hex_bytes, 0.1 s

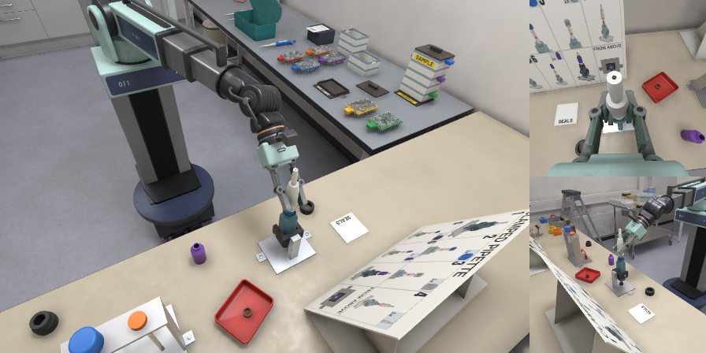R 74 482 389, 33 62 -71, -91 0 -42, 25. Base. Camera 681, 2 72 69, 100 -3 0

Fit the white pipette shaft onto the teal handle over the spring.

7EC800810800800800FFF800800800
